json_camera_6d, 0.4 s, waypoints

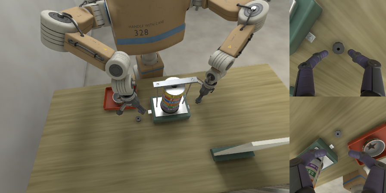R -52 63 670, 11 46 88, -84 -44 33, 47, tips 0 -32 130, 0 31 130. L 344 9 810, 6 49 87, 63 -69 35, 48, tips 0 33 146, 0 -31 147. Base. Camera 774, -6 -50 -87
{"right": {"position": [-0.052, 0.063, 0.670], "rotation": [-0.535, 0.774, -0.339, -0.838, -0.435, 0.330], "gripper": 0.047, "thumb": [0.000, -0.032, 0.130], "index": [0.000, 0.031, 0.130]}, "left": {"position": [0.344, 0.009, 0.810], "rotation": [-0.775, -0.526, 0.350, 0.629, -0.694, 0.350], "gripper": 0.048, "thumb": [0.000, 0.033, 0.146], "index": [0.000, -0.031, 0.147]}, "base": [0.000, 0.000, 0.000]}

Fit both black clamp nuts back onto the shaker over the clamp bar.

{"right": {"position": [-0.047, 0.105, 0.741], "rotation": [-0.293, 0.847, -0.445, -0.953, -0.222, 0.205], "gripper": 0.047, "thumb": [0.000, -0.032, 0.130], "index": [0.000, 0.032, 0.130]}, "left": {"position": [0.343, 0.009, 0.810], "rotation": [-0.775, -0.526, 0.350, 0.629, -0.694, 0.351], "gripper": 0.047, "thumb": [0.000, 0.033, 0.146], "index": [0.000, -0.032, 0.147]}, "base": [0.000, 0.000, 0.000]}
